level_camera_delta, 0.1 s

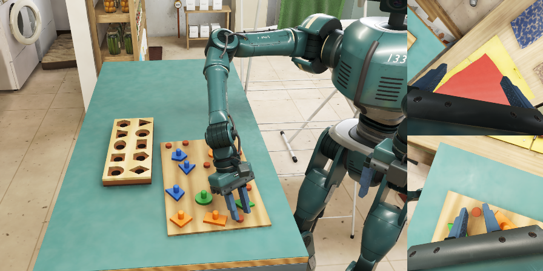R 96 717 768, 26 91 -33, -78 0 -63, 30. L 360 516 570, 0 100 0, 69 0 -73, 110. Base. Camera 755, 0 53 85, 100 0 0

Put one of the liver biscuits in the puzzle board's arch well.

R500507501500500500500 L500500500 B500500500
